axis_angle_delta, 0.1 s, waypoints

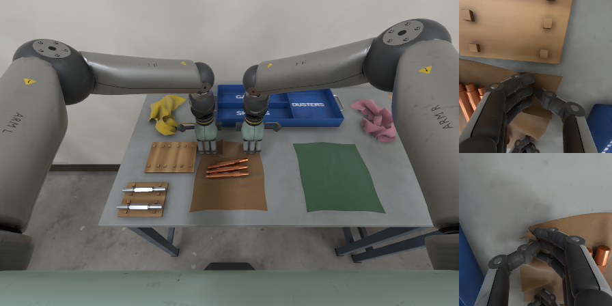R 589 -81 16, -1 -1 -100, -100 -1 1, 0, tips 0 -1 137, 23 7 142, 0 11 144, -23 7 143. L 590 80 16, 0 -1 -100, 100 1 0, 1, tips 0 7 140, 23 -10 144, 0 -12 145, -23 -12 145. Base. Head 0 54. Camera 129 0 624, 58 0 -81, 0 -100 0

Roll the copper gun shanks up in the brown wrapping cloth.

right position: -0.1 0.0 -0.2; rotation: 0.51 0.33 -0.79 0.7; thumb: 0.0 0.0 0.1; index: 0.0 -0.1 0.2; middle: 0.0 -0.6 -0.2; ring: 0.0 -0.1 0.0
left position: -0.1 0.0 -0.3; rotation: 0.98 0.16 -0.08 0.6; gripper: 0.9; thumb: 0.0 0.6 0.4; index: 0.0 -0.4 0.2; middle: 0.0 -0.3 0.2; ring: 0.0 -0.3 0.2
base: 0.0 -0.1 0.0
head: -0.1 0.0
